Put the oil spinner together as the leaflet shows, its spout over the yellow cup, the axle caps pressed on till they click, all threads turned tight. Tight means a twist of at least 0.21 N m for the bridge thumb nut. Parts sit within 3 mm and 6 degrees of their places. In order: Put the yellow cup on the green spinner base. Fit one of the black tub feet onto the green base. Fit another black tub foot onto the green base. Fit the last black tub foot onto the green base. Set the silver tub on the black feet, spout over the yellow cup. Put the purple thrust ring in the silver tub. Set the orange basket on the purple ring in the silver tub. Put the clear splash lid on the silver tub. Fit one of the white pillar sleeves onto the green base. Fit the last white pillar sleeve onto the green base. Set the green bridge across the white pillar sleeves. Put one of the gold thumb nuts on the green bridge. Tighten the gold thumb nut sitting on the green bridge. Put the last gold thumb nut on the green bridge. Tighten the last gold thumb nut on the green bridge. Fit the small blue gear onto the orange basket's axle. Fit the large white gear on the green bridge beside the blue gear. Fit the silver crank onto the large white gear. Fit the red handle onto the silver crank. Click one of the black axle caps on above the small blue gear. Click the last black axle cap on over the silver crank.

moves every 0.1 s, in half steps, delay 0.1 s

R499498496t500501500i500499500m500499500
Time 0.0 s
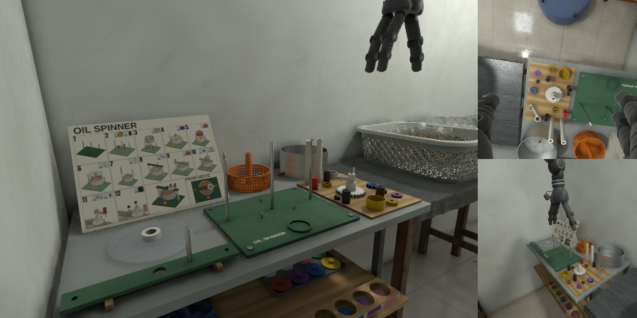C515 R596488425499600500415500447152t500408677i515590678m485590678e702373437

R497512497500492500500t500509500i500491500m500491500
R494538496500476500500t500512500i500488500m500488500
R489564493500462500500t500511500i500489500m500489500
R485580492500454500500t500509499i500490499m500490499e466534513
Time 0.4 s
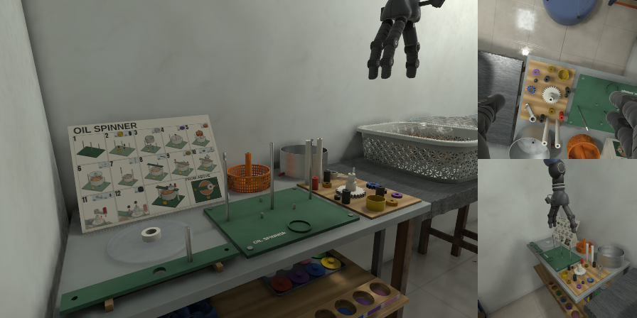C515 R596494425499600500422500438139t500418677i515580679m485580679e700374438

R485586492502450499500t500507500i500489500m500489500e461534511
R485588494502448499500t500506500i500489500m500489500e462540513
R489588493500448500500t500506500i500489500m500489500e465544514
R490588495501448502500t500507500i500489500m500489500e466544513
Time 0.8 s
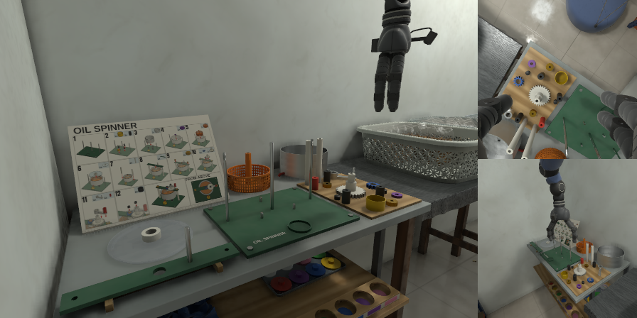C515 R592513424501600500450500413118t500427677i515567678m485567678e692382440

R490588495501458502500t500507500i500489500m500489500e467548515
R492590494501470502500t500508500i500489500m500489500e467554515
R494590496501484502500t500508500i500489500m500489500e470558516
R497590497t500509500i500488500m500488500e474562517
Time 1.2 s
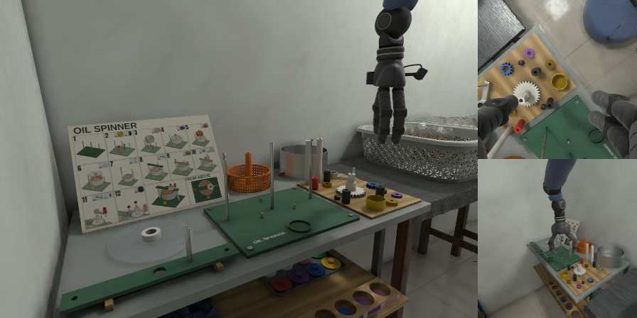C515 R591533424500600500476500403096t500436677i515554678m485554678e684391443

R497588497t500509500i500488500m500488500
R499590496t500509500i500495500m500495500
R499588496t500509500i500495500m500495500e475566513
R499588496t500511500i500497500m500497500e476562510
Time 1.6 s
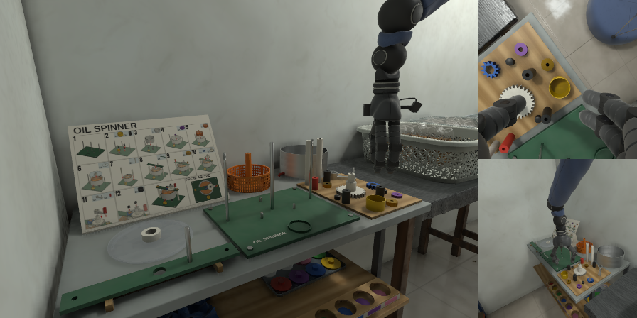C515 R590553424500600500477500403074t500446677i515543678m485543678e678404446

R499578496t500511500
R501560497t500505499i500494499m500494499
R501536497t500503500i500499500m500499500
Rt500505499i500496499m500496499
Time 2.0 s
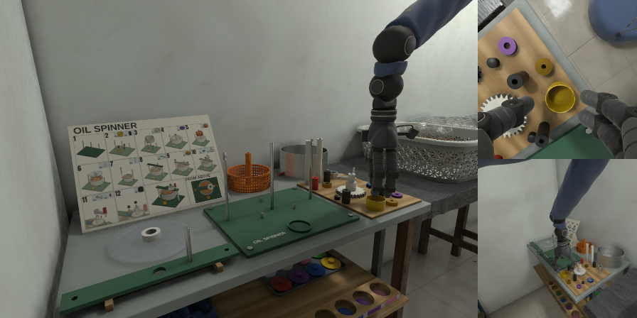C515 R590569424500600500477500403060t500457677i515539678m485539678e674416448

Rt500502500i500501500m500501500
Ri500501500m500501500
R499498498
hold
hold
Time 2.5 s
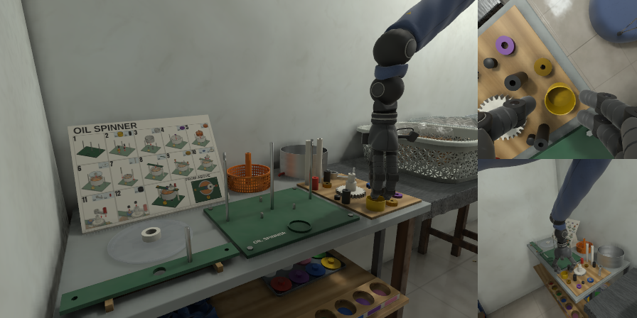C515 R590569424500600500477500403058t500459677i515539678m485539678e673417448

R499496496
hold
hold
R499500498
R499512496
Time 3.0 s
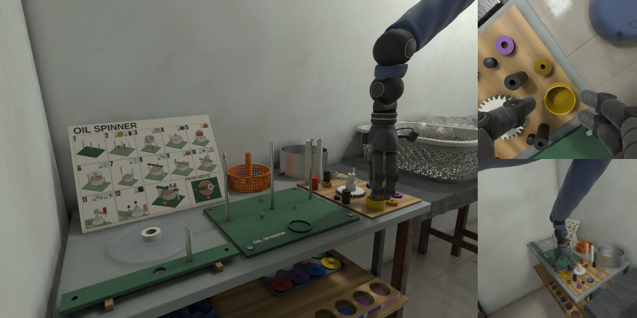C515 R590569424500600500477500403058t500459677i515539678m485539678e673417448

R496524493
R496530495
R497526497t500504500i500496500m500496500
R499518496t500512500i500488500m500488500
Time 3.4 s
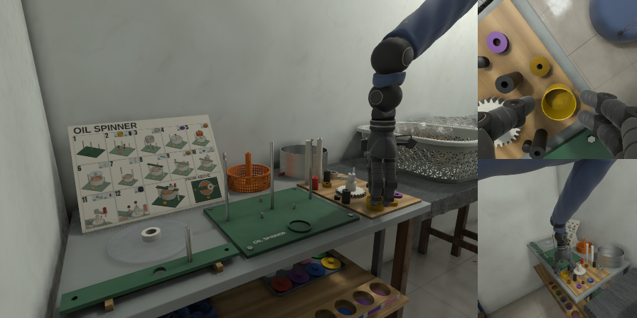C515 R589575423500600500477500403058t500459677i515539678m485539678e672421448

Rt500512500e504522505
R499500498t500501500i500499500m500499500
Rt500503499i500499499m500499499
Rt500507498i500496499m500496499
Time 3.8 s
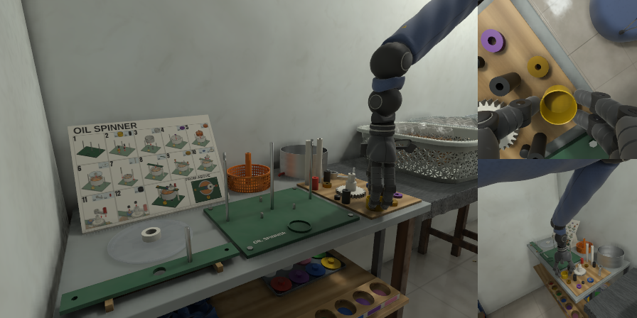C515 R589577423500600500477500403044t500466677i515532678m485532678e672425449

Rt500510497i500493498m500493498
hold
Rt500509497i500492498m500492498
Rt500509498
hold
R501496496
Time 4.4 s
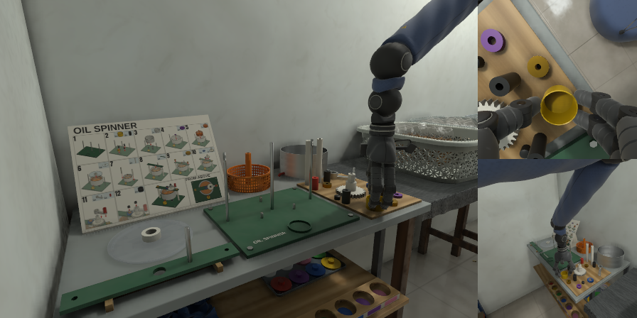C515 R589577423500600500477500403040t500469676i515531678m485531678e672425449

hold
hold
hold
R490474495
R475452489
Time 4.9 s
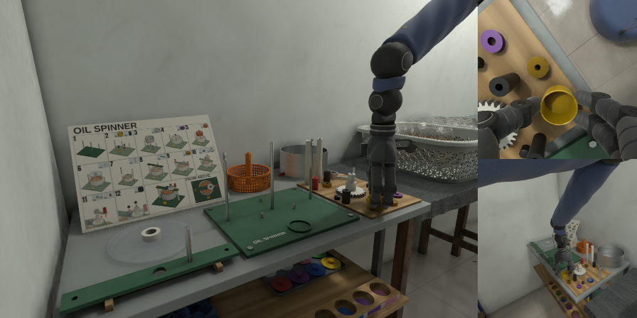C515 R589577423500600500477500403040t500468676i515531678m485531678e672425449

R443456474
R415476460e426500467
R401490455e408512459
R395492457502498499500e409512454
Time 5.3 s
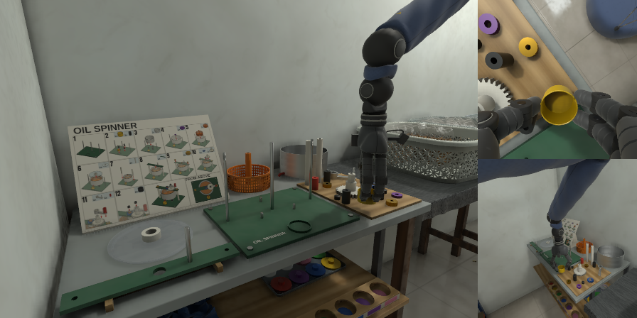C515 R578569419500600500477500403040t500468676i515531678m485531678e664421445

R399494455e413518453
R400492457e416516450
R400490457
R399492455
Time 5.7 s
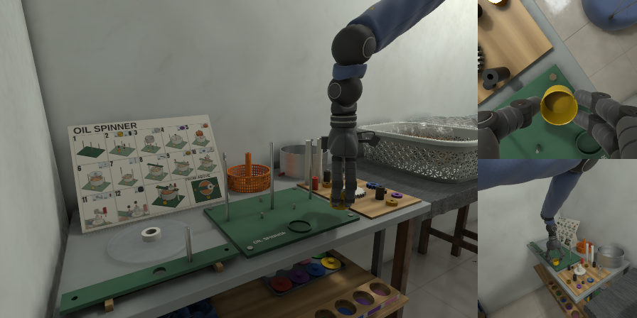C515 R556568410500600501477501403040t500468676i515531678m485531678e645424435

R399496455
R407502459e426526440
R436518471e445528455
R467532483e468530475
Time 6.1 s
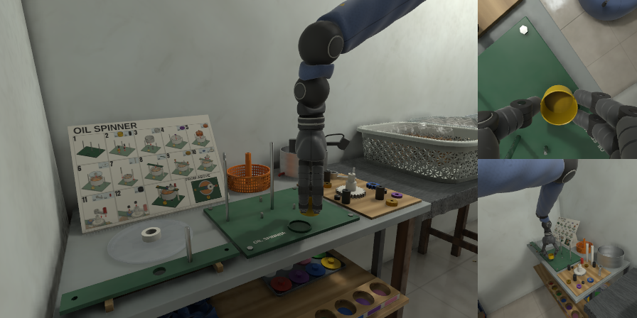C515 R535568401501600500478501403040t500468676i515531678m485531678e628428422

R490526495e486524490
R500510500e498518501
Re501508502
hold
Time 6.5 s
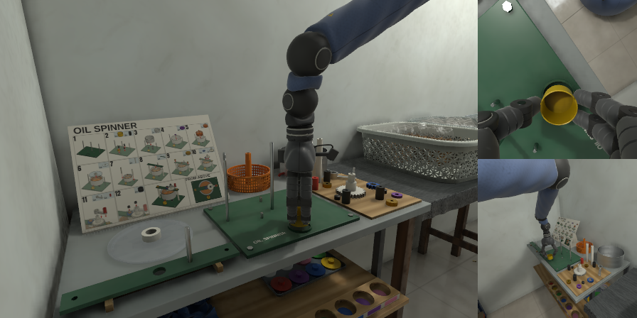C515 R531573399500600501478501403040t500468676i515531678m485531678e624432419

hold
hold
hold
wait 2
R502498499
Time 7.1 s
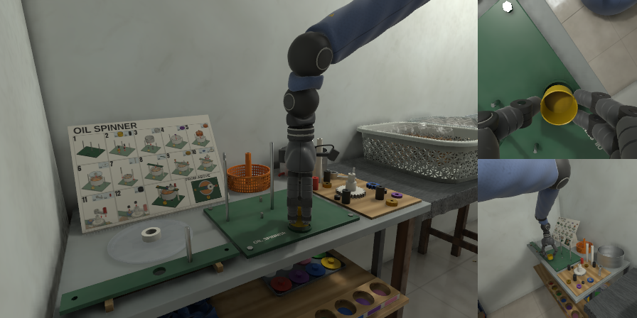C515 R531573399500600501478501403040t500468676i515531678m485531678e624432419

hold
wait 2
R501500496
R501504496498500501500
R501508496
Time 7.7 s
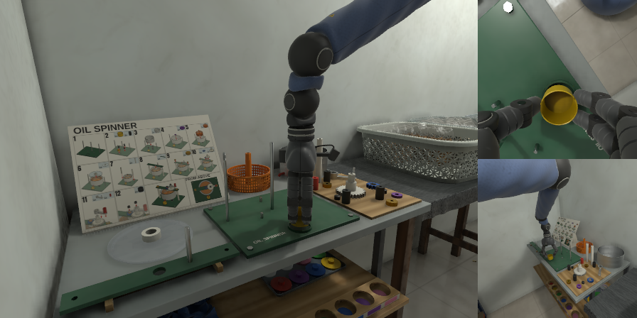C515 R531573400500600501478501403040t500468676i515531678m485531678e624432419

R501508497
R501508496
R501508497
R501506497
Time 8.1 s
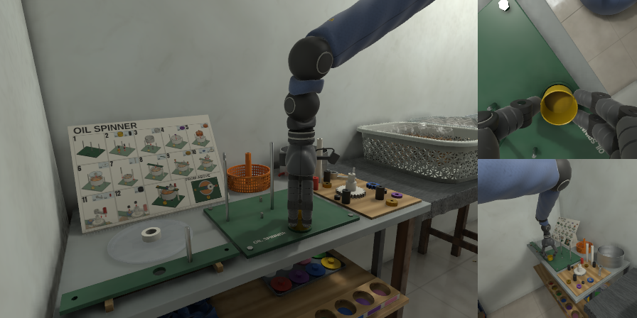C515 R531575399500600500478500403040t500468676i515531678m485531678e624434419

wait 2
Rt500506499i500494499m500494499
R499496498t500502500i500498500m500498500
Rt500499500i500501500m500501500
Rt500498500i500502500m500502500
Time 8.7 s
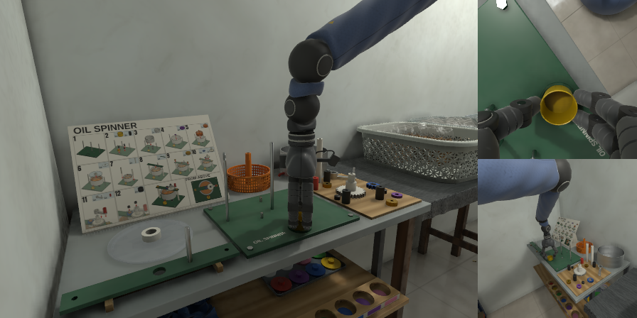C515 R531576399500600500478500403041t500468677i515531678m485531678e624435419

R501496497t500497500i500504500m500504500
Rt500496500i500504500m500504500
hold
Rt500497500i500502500
R499486498m500501500
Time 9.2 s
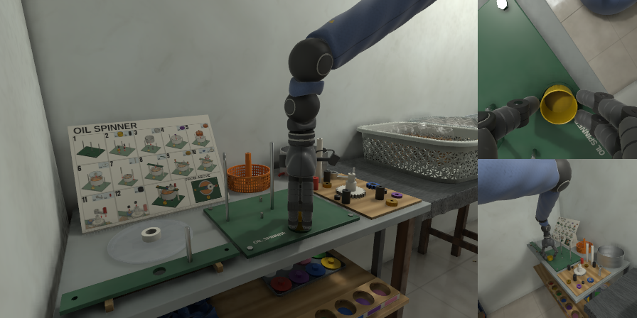C515 R531576399500600500478500403050t500463677i515535678m485536678e624434419

R499462498i500501500m500501500
R513444508t500509500i500492500m500492500
R533442525500498500500t500502500i500499500m500499500
R555456545t500505499i500496500m500496500e548462537
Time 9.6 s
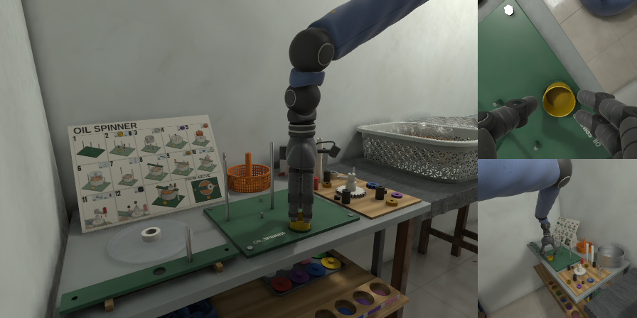C515 R532570400500600500478500403050t500463677i515535678m485536678e626430421

R570480559500496500500t500505500i500495500m500495500
R578494565500496500500t500505500i500495500m500495500
R578500565499496498500t500504500i500495500m500495500
R578498565499496498500t500501500i500499500m500499500e564486542
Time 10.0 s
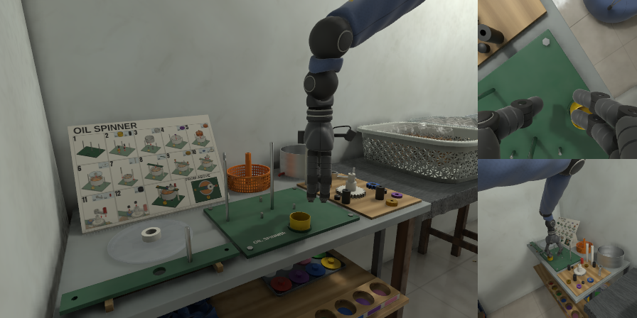C515 R546564411499600500480500402037t500470676i515529678m485529678e640423431

R578498563499496498500t500505499i500497499m500496499e566484539
R578496563500496500500t500501500i500499500m500499500e568488539
R578498563502496499500t500504499i500497499m500497499e566490535
R564502553502496499500t500501500i500500501m500500501
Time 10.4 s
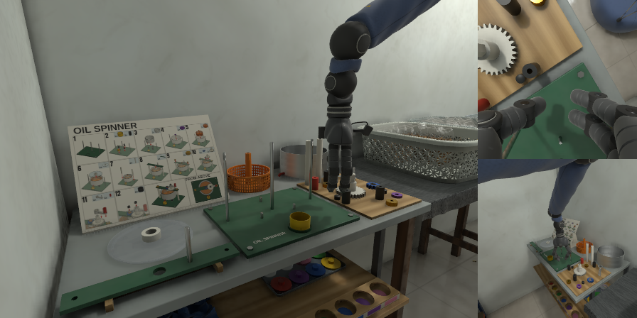C515 R563564426499600500483500401030t500474676i515527677m485526677e655419440

R541512535t500504499i500498500m500498500
R521514518499498498500t500498501i500500501m500500501
R508506504
hold
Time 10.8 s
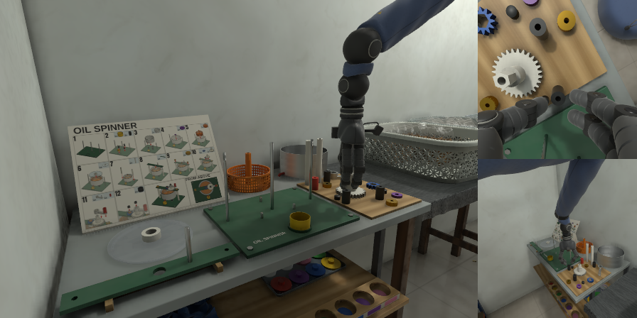C515 R573567434499600500486500401027t500476676i515525678m485525678e663419444

hold
hold
R499498498
R497498497
hold
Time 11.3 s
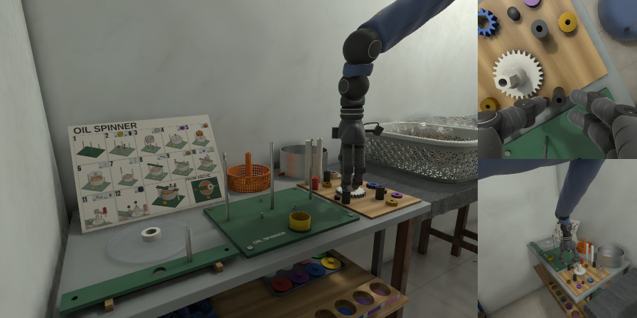C515 R573567434500600500486500401031t500473677i515526678m485526678e664419444

hold
hold
R499512498
R499528498
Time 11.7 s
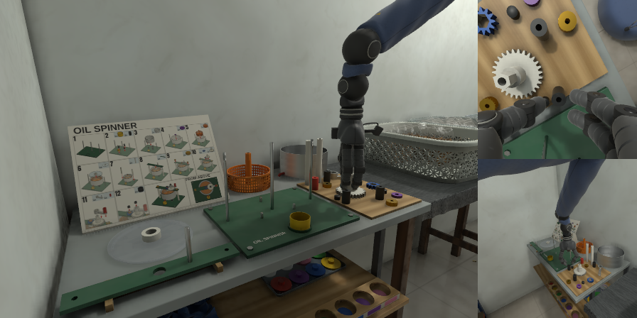C515 R573567434500600500486500401031t500473677i515526678m485526678e663419444

R499534498
R499530496t500504500i500495500m500495500
R499518496t500505500
R501508496t500505500i500494500m500494500
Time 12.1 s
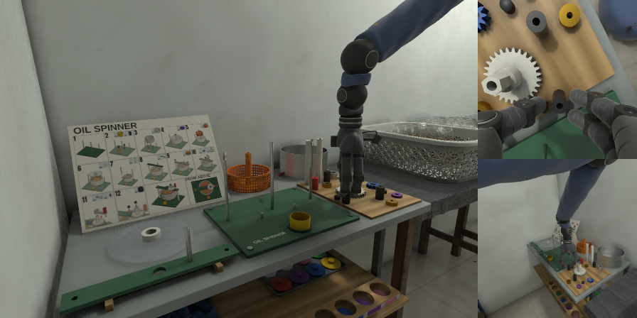C515 R573573434500600500486500401029t500473677i515525678m485525678e662424444

R501500497t500505500i500494500m500494500
Rt500505500i500494500m500494500
Rt500505500i500494500m500494500
Rt500505500i500494500m500494500
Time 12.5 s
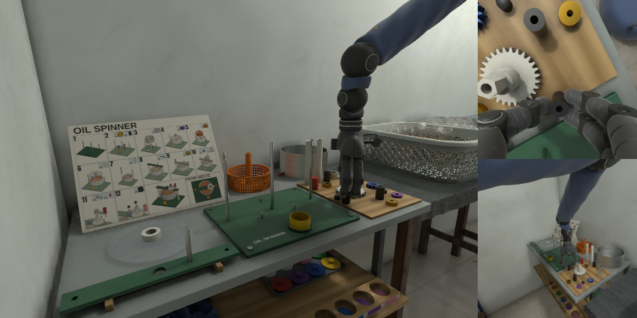C515 R573575434500600500486500401016t500480677i515518678m485518678e662425445

Rt500501499i500499499m500498499
Rt500506497i500495497m500495497
R499494498t500512495i500492496m500491496
R499470498t500516494i500489496m500489496e499480496
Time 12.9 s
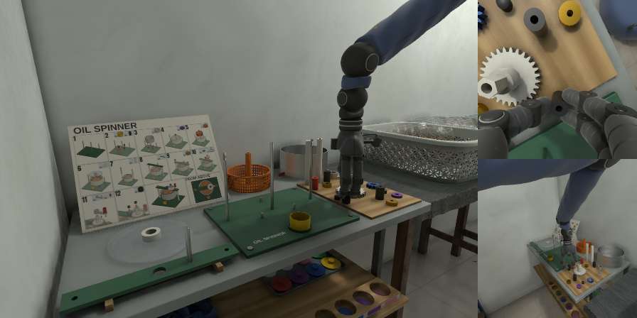C515 R573575434500600500486500401013t500481677i515516678m485516678e662425445

R499440496m500489496
R499410496
R501396496t500513494m500488495
R500386500e520428489
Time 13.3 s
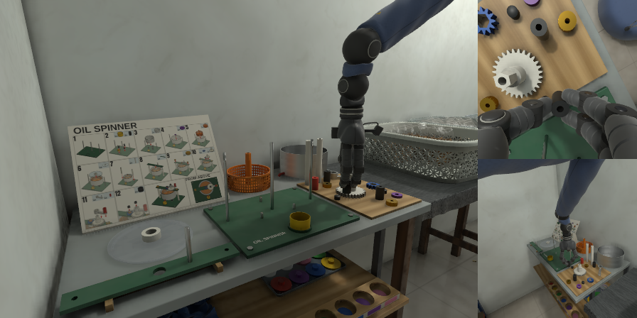C515 R573564434499600500486500401010t500483676i515515678m485516678e664417444

R499386498
R497386499
R499392496
R499410498e511448484
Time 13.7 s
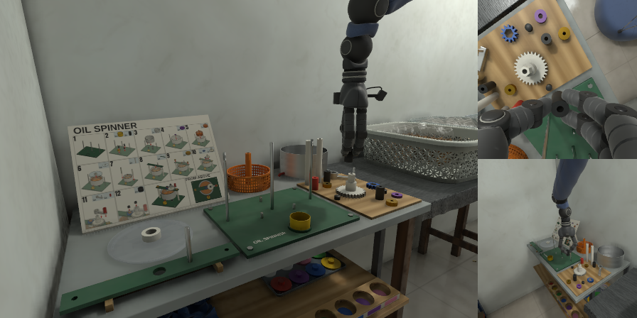C515 R573540434499600501486501401010t500483676i515515678m485516678e670402442

R499436498
R499466498
hold
hold
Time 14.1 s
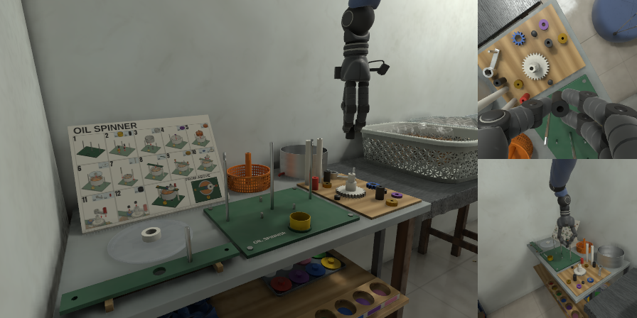C515 R573526434499600501486500401010t500483676i515515678m485516678e673393439

hold
R499496496 B501500501
B506504508
B514512521
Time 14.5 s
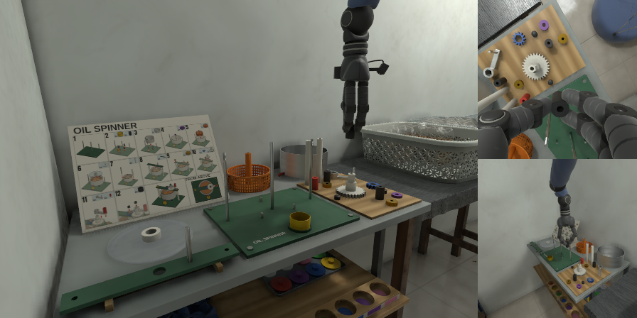C515 R573526434500600500486500401010t500483676i515515678m485516678e672393440

B524520535
B531527547
B536531554
R501498496502500499500 B538533557
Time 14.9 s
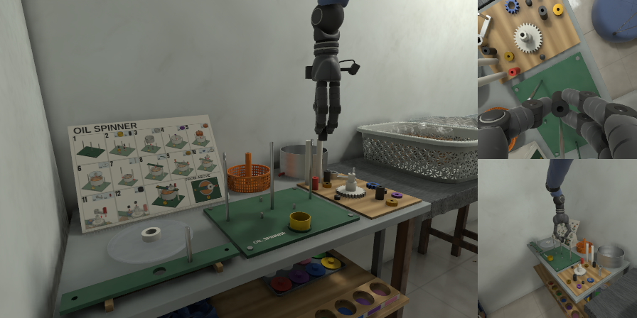C515 R546526427499600500495500400010t500483676i515515678m485516678e644393441

B537531555
B532527548
B525521538
B516513523
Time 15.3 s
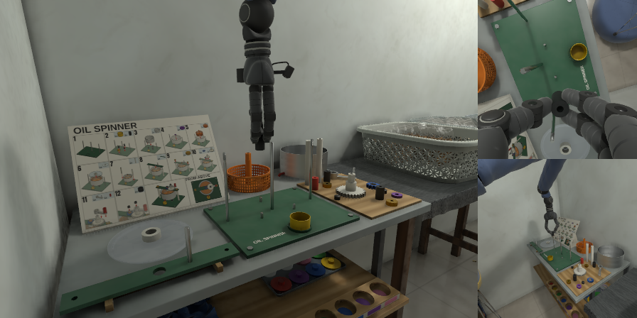C515 R501526407500600501512501401010t500483676i515515678m485516678e594392438

hold
hold
hold
hold
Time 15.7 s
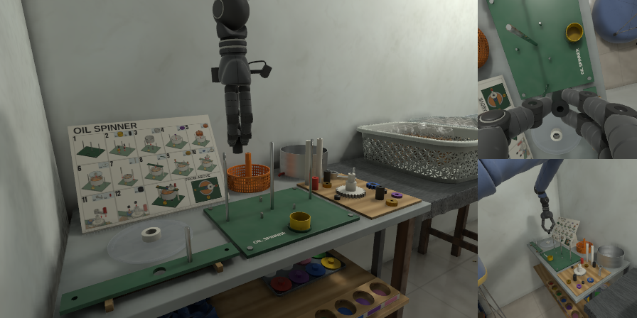C515 R495526403500600501515501401010t500483676i515515678m485516678e589392437

hold
hold
hold
hold
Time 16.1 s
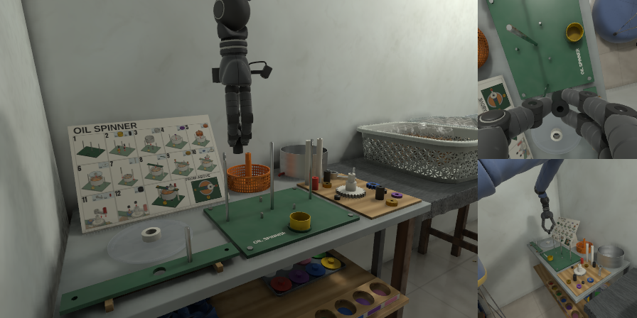C515 R494526403500600501515501401010t500483676i515515678m485516678e588393437

R512496504500498500500
R521502512500494500500
R533530523500490500500
R543560528500488500500
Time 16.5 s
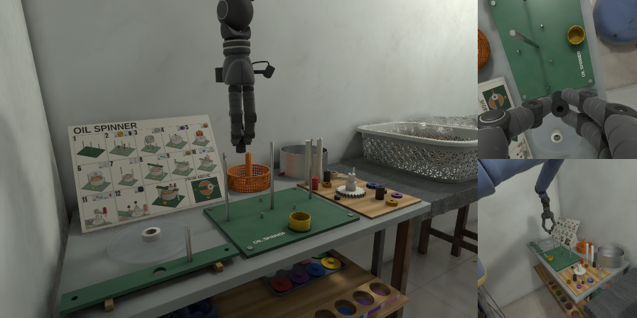C515 R497526405499600501517501401010t500483676i515515678m485516678e591392439

R545576529500486500500e517540532
R540580527500486500500e511542528
R532584521500490500500e501552523
R521588514e502578531
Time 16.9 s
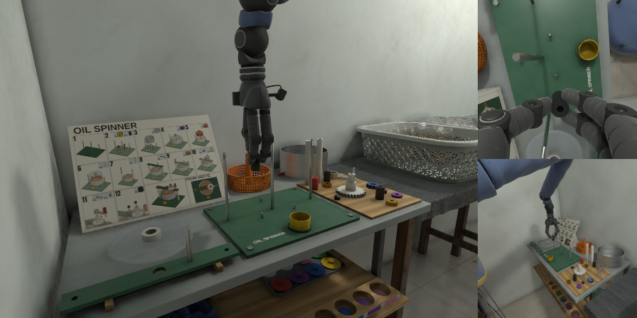C515 R506542412500600500527500404010t500483676i515515678m485516678e594400445

R513590506501498502500e497594530
R506588500e490588520
R502568499
R501546497
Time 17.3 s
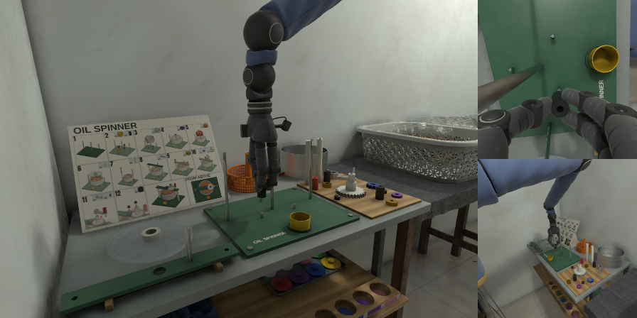C515 R509563414500600500529500404010t500483676i515515678m485516678e593418450

R501524496
R501508496
hold
hold
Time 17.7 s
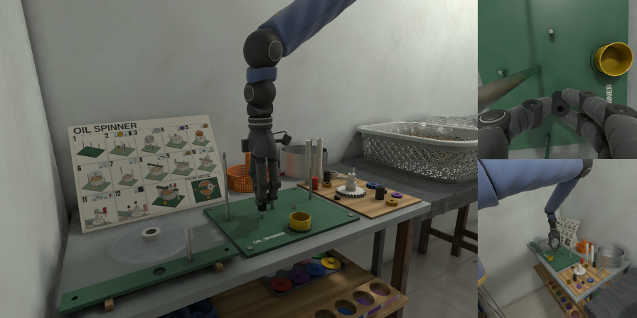C515 R509568414499600500529501404010t500483676i515515678m485516678e592421451

hold
R499498498
R499498496
R499498496
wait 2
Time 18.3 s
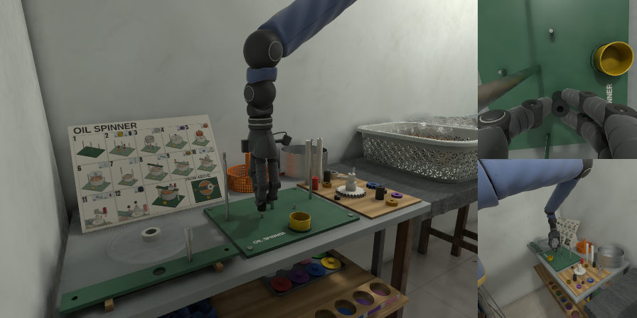C515 R509568414499600500529501404010t500483676i515515678m485516678e592421450

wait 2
R499500498499500498500
R499500498497500499500
R499502498496500499500
R501502497496500499500
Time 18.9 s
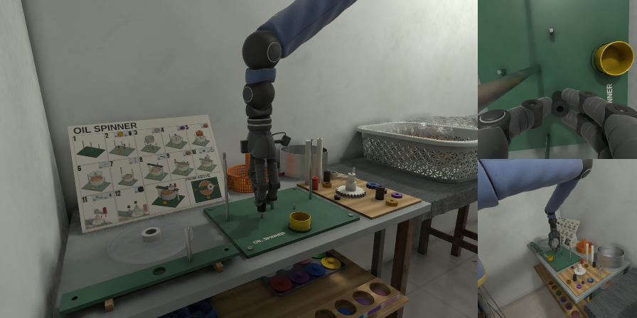C515 R508569414500600499529499404010t500483676i515515678m485516678e592422451

R501502497497500499500t500512495i500489495
R499502498497500499500
R499504498
R499508498
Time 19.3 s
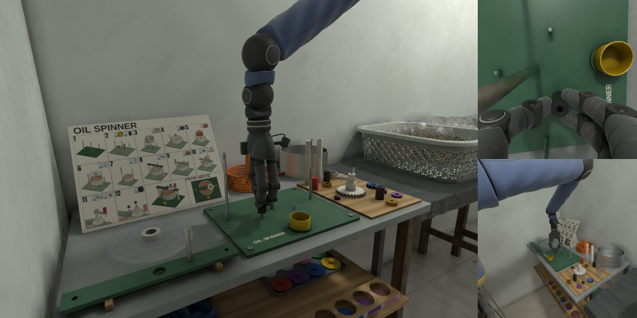C515 R508570414501600496529496404010t500483676i515515677m485515678e592424451

R501508497
R501508497
R501508497
R501510497
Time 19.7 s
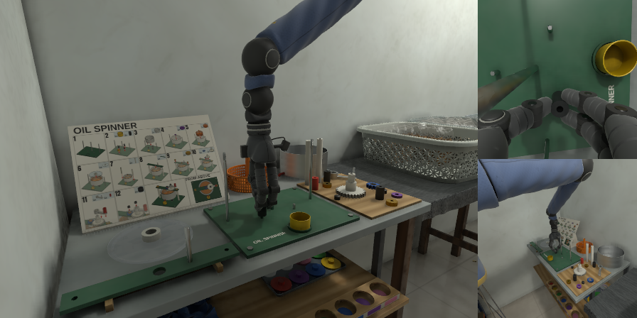C515 R508572414500600496529496404010t500483676i515515677m485515678e592425451

R501510497
R501506497
hold
hold
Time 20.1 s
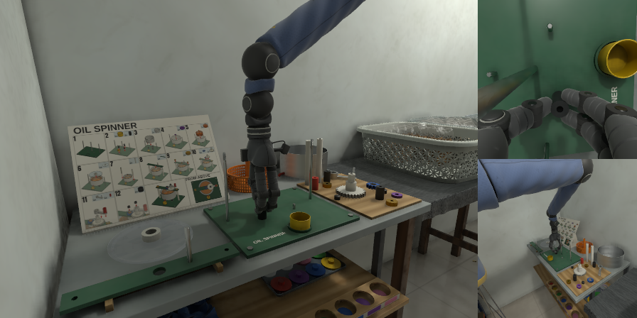C515 R508574414500600496529496404010t500483676i515515677m485515678e592427451

Rt500510497i500492498m500491497
R499494498t500503499i500497499m500497499
Rt500499500i500501500m500501500
Rt500498500i500502500m500502500
R501498496t500497500i500503500m500503500
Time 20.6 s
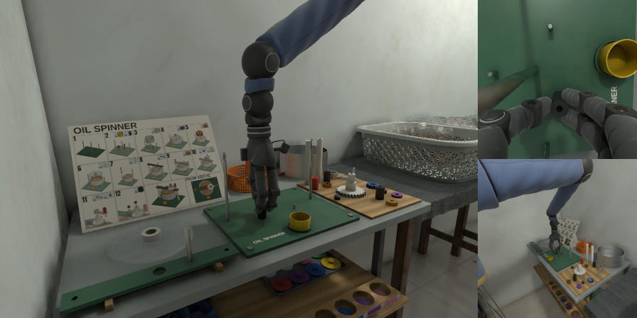C515 R508574414500600496529496404012t500481677i515515678m485516678e592426451

Rt500496500i500504500m500504500
Rt500495500i500506500m500506500
Rt500497500
Rm500503500
